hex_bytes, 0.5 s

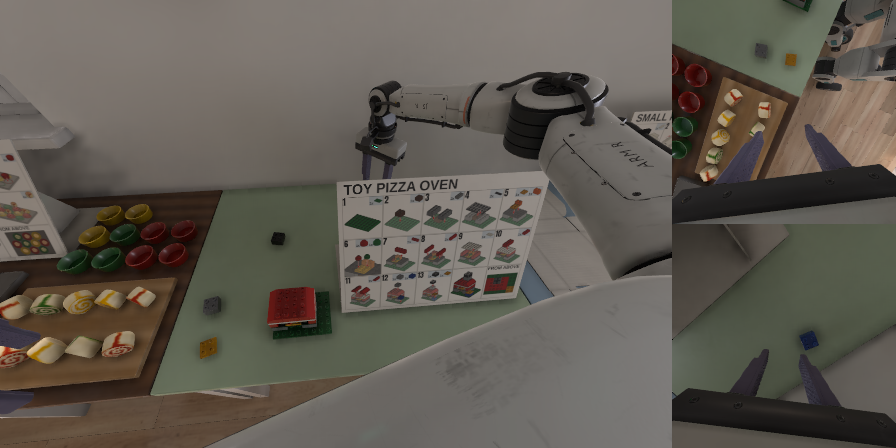R 122 462 547, 4 100 4, -76 0 65, 56. L -427 354 45, 0 100 0, 58 0 -81, 76. Base. Head -20 50. Camera 531, 0 77 64, 100 0 0

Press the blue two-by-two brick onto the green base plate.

88C92183A79E7C9365908800800800800800800672800800800800800
